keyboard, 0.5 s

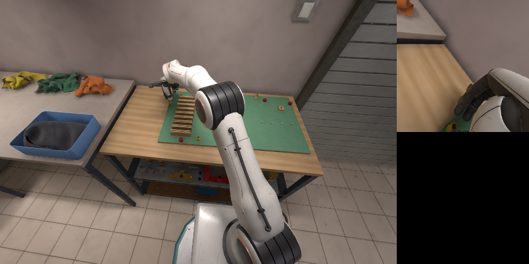R -179 639 771, 0 100 3, -36 -3 93, 26, tips 21 43 177, 34 90 178, 9 91 178, -14 57 94, -31 55 85. Base. Head 5 52. Camera 1466, 0 78 62, 100 0 0

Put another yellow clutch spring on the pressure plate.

> d1 f19 s1
